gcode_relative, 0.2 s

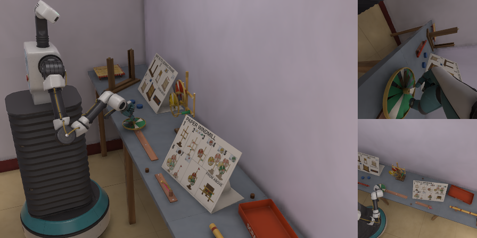R 433 -207 842, 62 -3 -78, 5 100 0, 17, tips 15 25 125, 15 69 125, 6 44 74, -10 40 66, -22 39 59. Base. Camera -164 -2173 1917, 36 81 -47, 91 -41 1

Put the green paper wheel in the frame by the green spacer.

G91 G1 X-0.2 Y0.2 Z-6.3 A0.0 B0.0 C0.0 S11.1
M100 (thumb) 0.0 6.1 -1.7
M100 (index) 0.1 -4.6 -1.0
M100 (ring) 0.0 0.0 -1.0
